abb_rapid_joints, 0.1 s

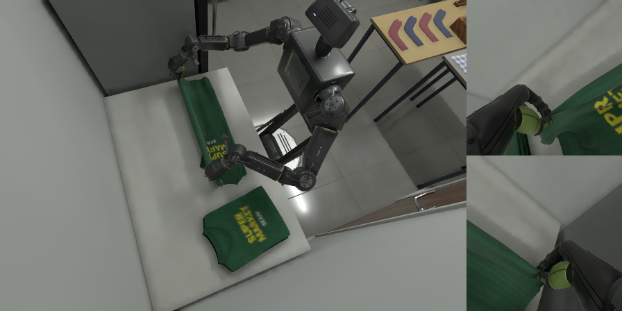R joints 27 38 -9 90 37 -75 7, 557 -372 113, -1 0 -100, 100 0 -1, 0, tips 15 38 125, 22 50 126, 3 51 127, -12 47 122, -28 49 109. L joints 47 41 -52 97 35 -72 44, 563 222 113, -1 1 -100, -100 0 1, 1, tips 16 -37 125, 21 -53 126, 9 -53 126, -12 -47 122, -27 -49 109. Torso joints 476. Base. Camera 698 572 1261, -21 -33 -92, -93 36 8
T_ROB_R: MoveAbsJ [27.5,37.9,-9.3,89.6,36.6,-75.0,7.4], vmax, fine, tool0;
T_ROB_R: g_MoveTo 0.0;
T_ROB_R: Set_thumb [14.7,37.7,125.0];
T_ROB_R: Set_index [22.1,50.4,125.7];
T_ROB_R: Set_middle [3.0,50.9,126.8];
T_ROB_R: Set_ring [-12.4,47.0,121.9];
T_ROB_R: Set_little [-27.9,49.0,109.5];
T_ROB_L: MoveAbsJ [47.0,41.5,-51.6,96.9,34.7,-72.2,43.9], vmax, fine, tool0;
T_ROB_L: g_MoveTo 1.2;
T_ROB_L: Set_thumb [16.3,-36.6,124.7];
T_ROB_L: Set_index [21.2,-52.9,125.9];
T_ROB_L: Set_middle [8.9,-52.8,125.8];
T_ROB_L: Set_ring [-12.3,-47.4,121.6];
T_ROB_L: Set_little [-27.1,-49.0,109.5];
Set_torso [475.5];
Set_base [0.0,0.0,0.0];

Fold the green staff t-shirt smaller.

T_ROB_R: MoveAbsJ [29.1,36.1,-10.7,84.6,35.4,-71.7,5.8], vmax, fine, tool0;
T_ROB_R: Set_thumb [20.5,79.3,101.7];
T_ROB_R: Set_index [17.6,25.5,112.7];
T_ROB_R: Set_middle [5.4,36.6,118.8];
T_ROB_R: Set_ring [-12.3,47.2,121.9];
T_ROB_R: Set_little [-27.7,49.5,109.1];
T_ROB_L: MoveAbsJ [47.0,39.3,-52.1,91.9,33.6,-69.1,42.4], vmax, fine, tool0;
T_ROB_L: g_MoveTo 0.0;
T_ROB_L: Set_thumb [21.0,-77.6,102.0];
T_ROB_L: Set_index [19.0,-29.4,114.1];
T_ROB_L: Set_middle [5.3,-39.6,118.7];
T_ROB_L: Set_ring [-12.2,-47.0,121.4];
T_ROB_L: Set_little [-27.5,-49.5,109.1];
